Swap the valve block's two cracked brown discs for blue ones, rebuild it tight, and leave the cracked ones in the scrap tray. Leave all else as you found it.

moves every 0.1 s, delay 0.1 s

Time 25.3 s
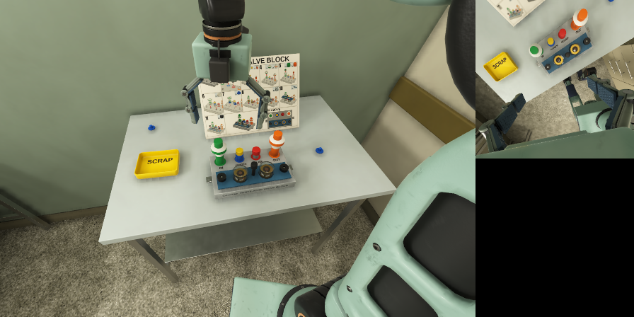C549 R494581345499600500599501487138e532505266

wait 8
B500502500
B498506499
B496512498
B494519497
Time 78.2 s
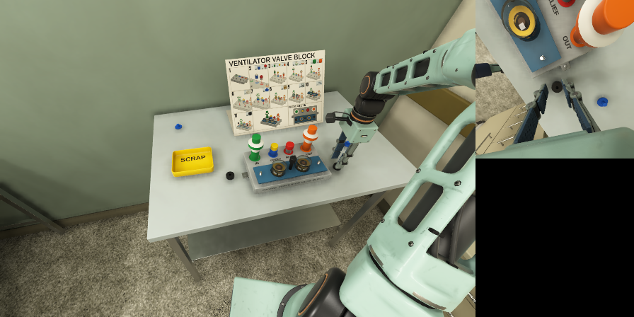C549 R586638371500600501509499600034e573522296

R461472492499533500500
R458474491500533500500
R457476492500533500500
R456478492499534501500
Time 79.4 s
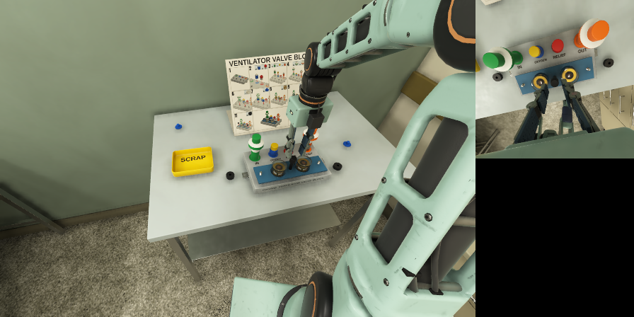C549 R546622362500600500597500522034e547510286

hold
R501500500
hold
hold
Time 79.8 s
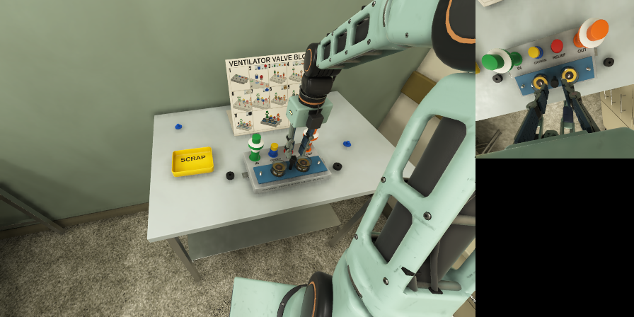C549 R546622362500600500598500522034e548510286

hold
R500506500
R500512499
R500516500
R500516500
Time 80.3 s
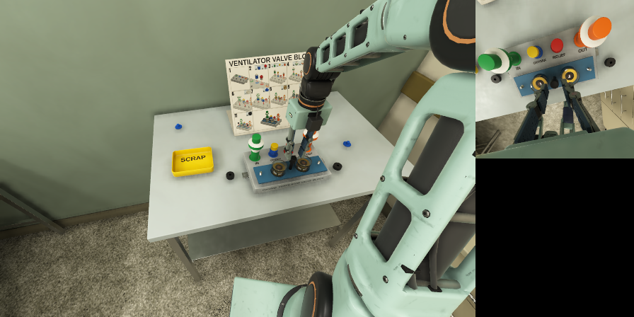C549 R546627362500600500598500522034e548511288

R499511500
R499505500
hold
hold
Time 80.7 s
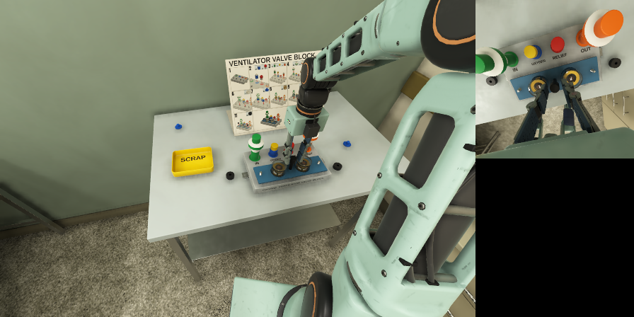C549 R546630362500600500598500522034e548511289

R500500500500499500476
hold
hold
hold
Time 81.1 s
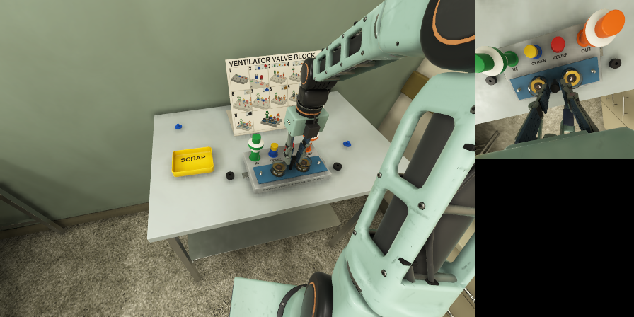C549 R546630362500600500597500523021e549511289

hold
hold
R500498500
R501492500
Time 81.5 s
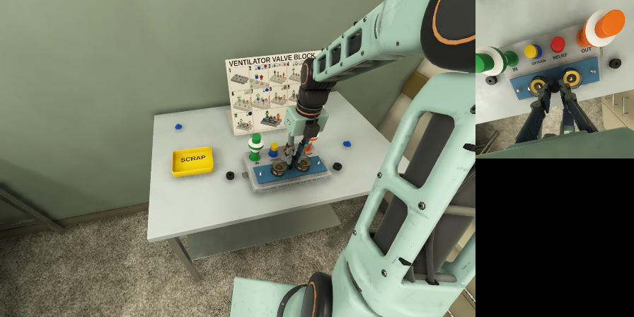C549 R546630362500600500597500523021e548511289

R501484500
R500474500
R498468499
R487471495
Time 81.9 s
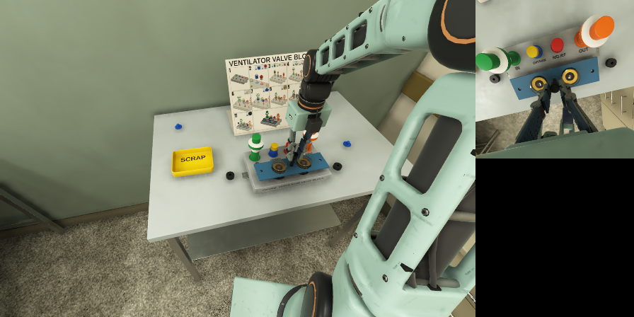C549 R546620362500600500597500523021e547509284

R475480491
R461487486
R451491482
R447495480
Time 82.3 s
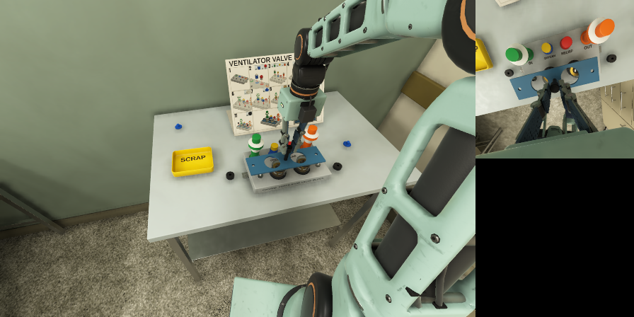C549 R533614357500600500597500523021e542507277

R446499480
R448502481
R448504481
R448508481
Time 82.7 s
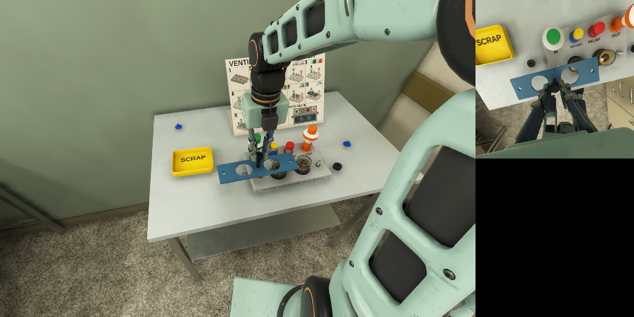C549 R511614349501600500597499523021e537506274

R448512481
R451517482
R455521483500500501500e493505518
R462526486
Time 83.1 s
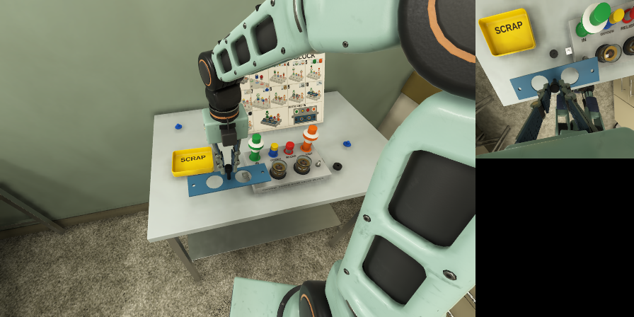C549 R489620340501600500597499523021e533507280

R470530489
R480533492
R489532496
R496523499
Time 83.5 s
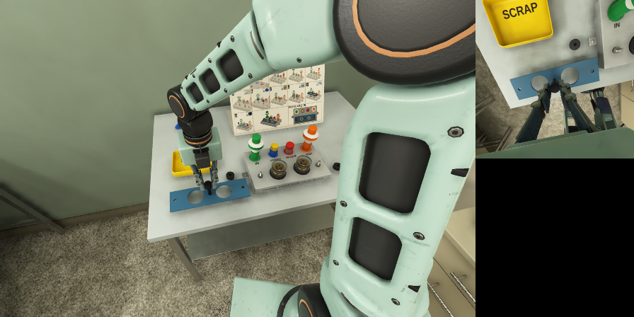C549 R477634336500600500597500523021e529512290

R499514499
R500507500
R500503500
hold
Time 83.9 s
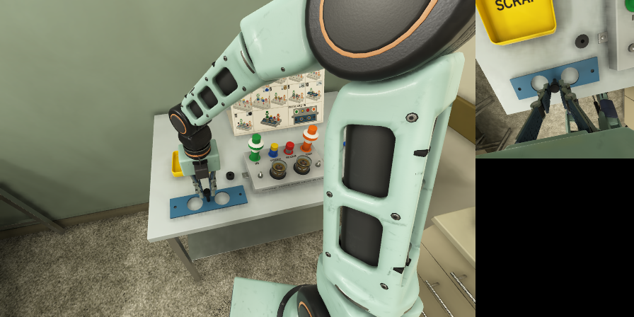C549 R477640336500600500597500523021e527513293

R500501500500500500513
hold
hold
hold
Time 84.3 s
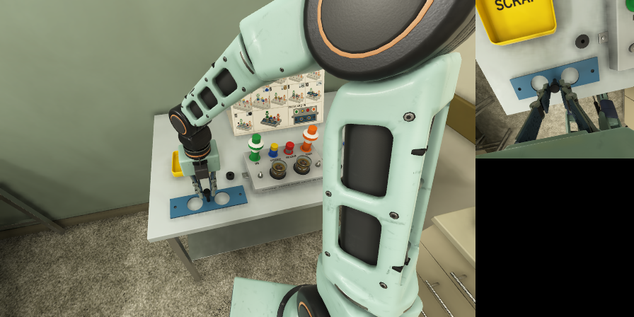C549 R477640336500600500597500523033e527513293

hold
hold
R500490500
R502481501
R512478505
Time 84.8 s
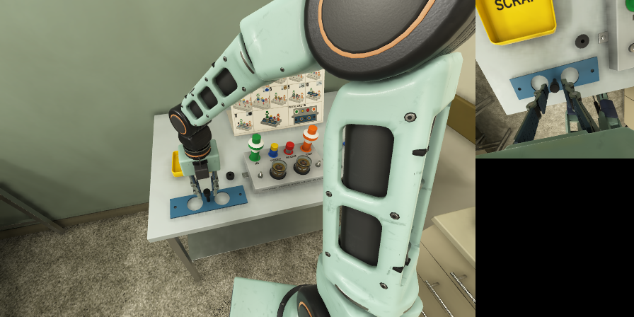C549 R477637336500600500597500523034e528512290

R525480510500500500528
R538483515
R547485518
R551488520
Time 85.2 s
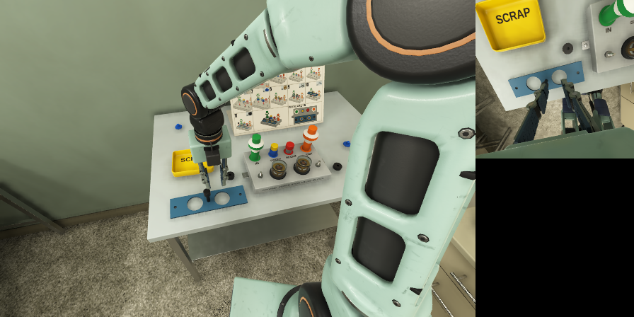C549 R489629341500600500597500523034e534509284

R552491520
R552493520
R551494521
R552496521
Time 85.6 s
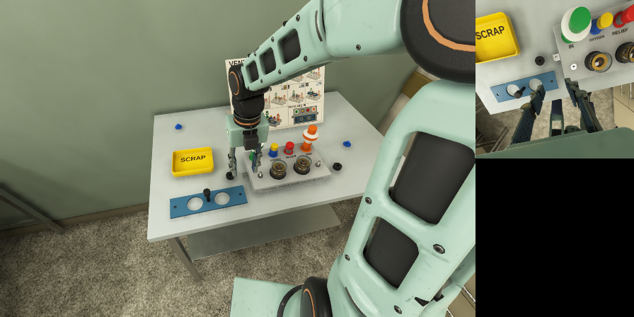C549 R514625351499600500597501523062e540508281

R551499520
R545504517
R536507514
R521510509
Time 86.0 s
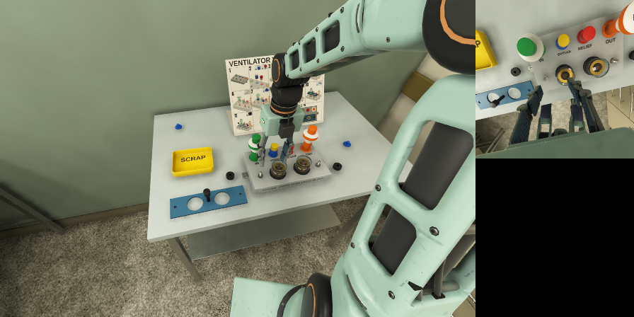C549 R533626359499600500597501523062e545510285

R509511504
hold
R499502500
hold
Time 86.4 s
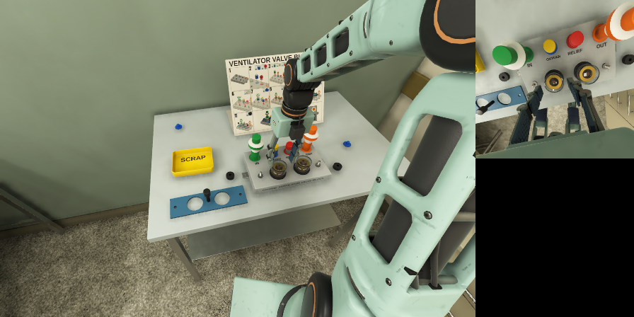C549 R536629360500600500597500523062e546510287

R500500500
hold
hold
hold
R499507500
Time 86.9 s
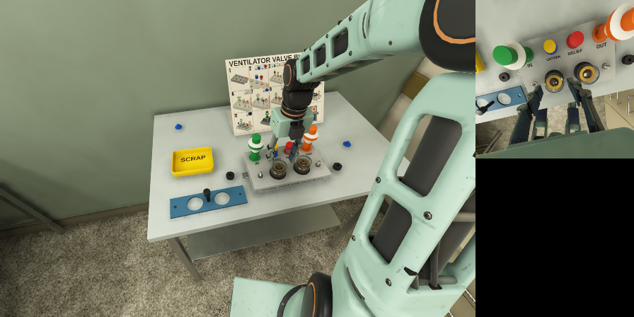C549 R536629360500600500597500523062e546510287

R499515500
R499521500
R500521500
R500514500
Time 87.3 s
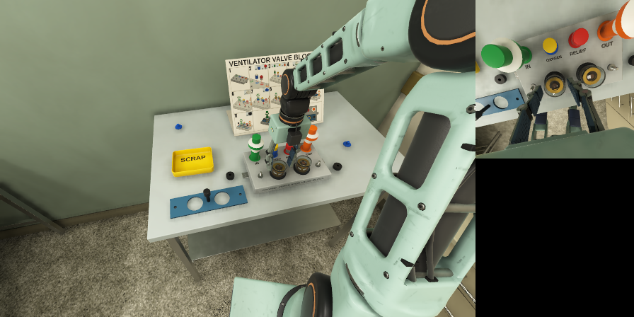C549 R535636360500600500597500523062e547512292

R500506500
hold
hold
R500500500500500500482
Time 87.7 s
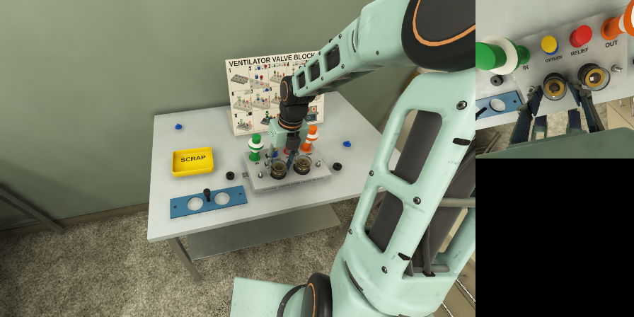C549 R535638360500600500597500523062e547513293

hold
hold
hold
R500497500
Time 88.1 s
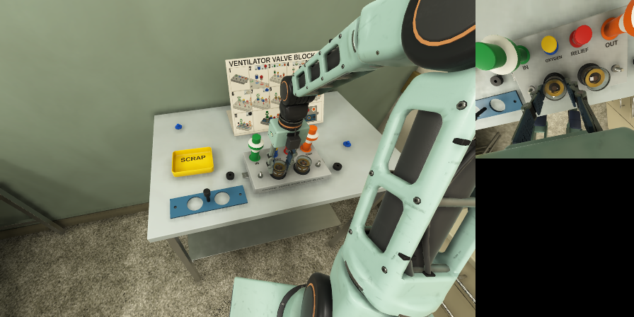C549 R535638360500600500597500523049e547513293

R500485500500500500494
R500472500
R505468501
R512472503
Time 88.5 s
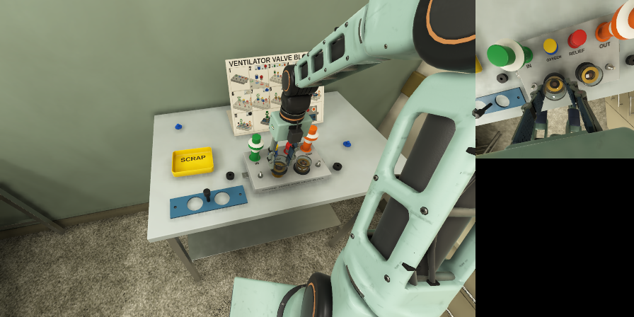C549 R536628360500600501597500523049e546510287

R523478507
R534482511
R544489514e517505506
R549496516
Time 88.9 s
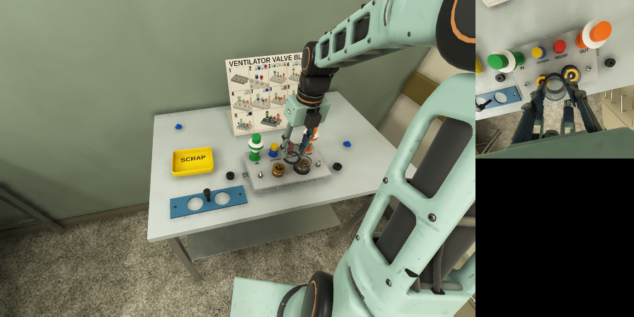C549 R550620364500600500597500523049e550511286

R552501517
R551504517
R552508516
R551511516
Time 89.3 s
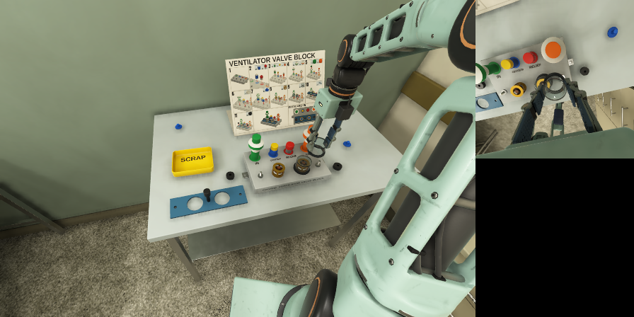C549 R572622372499600500597501523049e560516293

R551513516
R550515516
R549517515
R547520515
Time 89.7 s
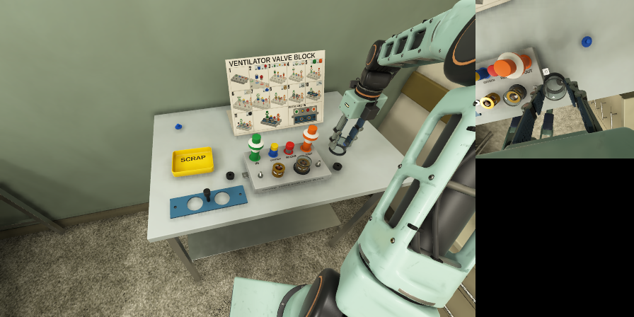C549 R593628379499600499597501523049e571525302

R544523514
R540527513
R530528510
R519527506
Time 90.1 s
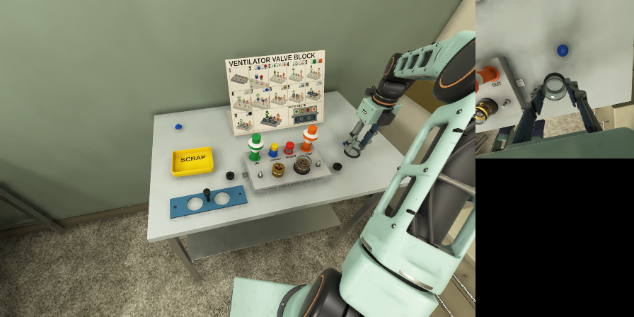C549 R610639384499600499597501523049e580537309

R509520503
R503513501
R499507500
R499504500
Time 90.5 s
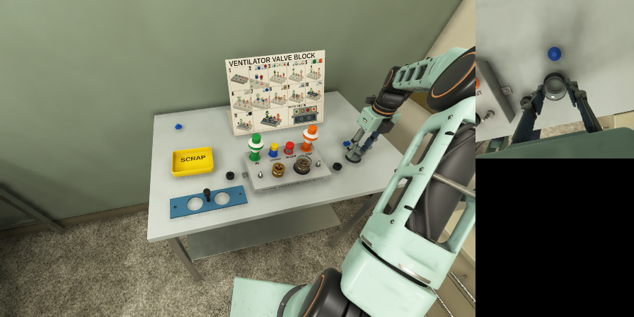C549 R613646385500600500597500523049e582540311

hold
R500501500500501500513
hold
R500501500500500500500
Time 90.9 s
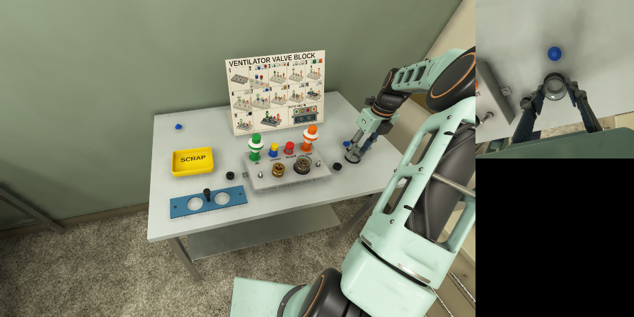C549 R613646385500600500598500522057e582540311

hold
hold
hold
R500486500
R498474499
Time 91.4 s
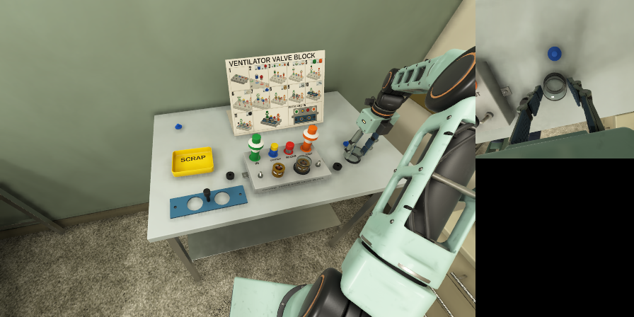C549 R613643385500600500597500522062e582539311

R488471496
R477476492
R464479488
R456481485
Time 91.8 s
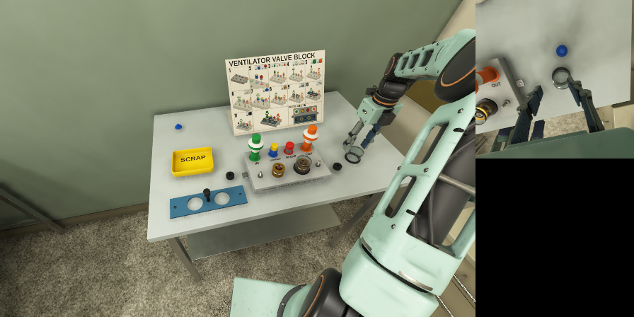C549 R601633381500600501598500522062e575530305

R452484484
R451486483e478477481
R450488483e479480481
R450489482
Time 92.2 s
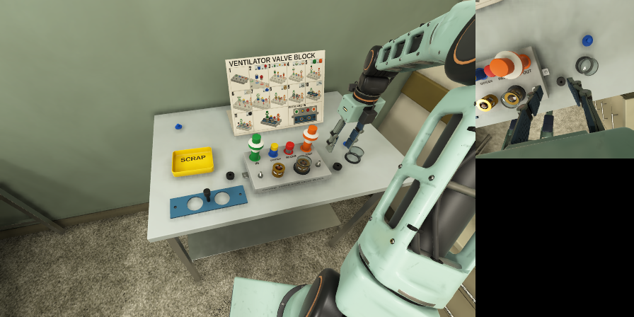C549 R582627374500600501598499522062e565519297

R451492483
R452495483
R458499485
R466504488
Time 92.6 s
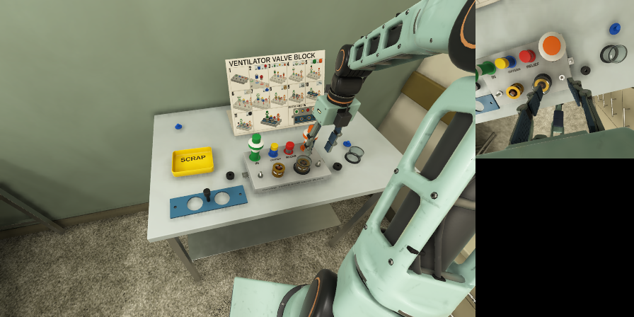C549 R562625367500600501598499522062e555513290

R481508494
R492510498
hold
R500502500
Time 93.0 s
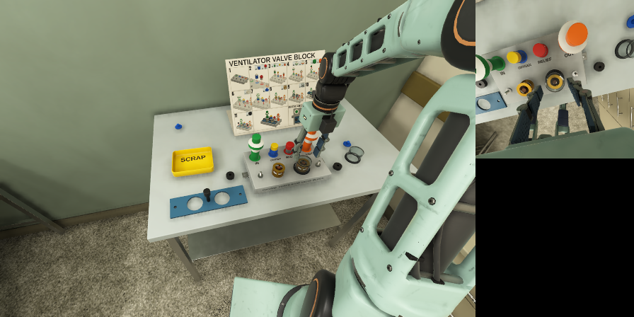C549 R557628365500600500598500522062e554513290

hold
hold
hold
R501508500
R501515500
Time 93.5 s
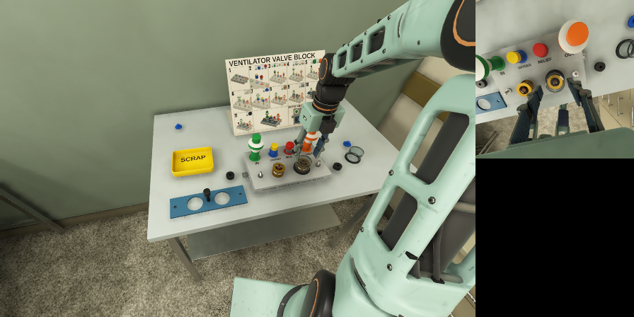C549 R557631365500600500598500522062e554513291

R501521501
R500521500
R500515500
R500506500
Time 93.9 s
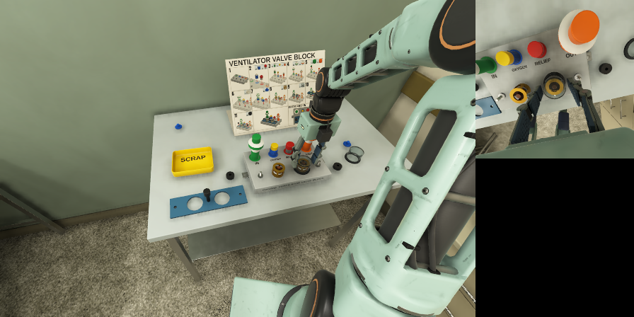C549 R557638365500600500598500522062e556515295

hold
hold
R500500500500500500482
hold
hold
